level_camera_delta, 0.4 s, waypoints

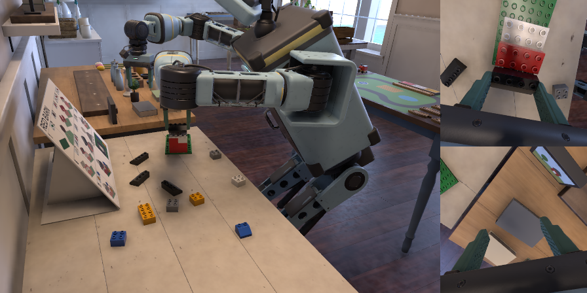R -312 382 1340, -1 100 -1, -98 0 19, 77. L -136 456 1088, 0 100 0, 99 0 12, 62. Base. Camera 561, 1 44 90, 100 -3 0

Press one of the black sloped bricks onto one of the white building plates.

R501501499500500500500 L500510502500500500490 B500500500
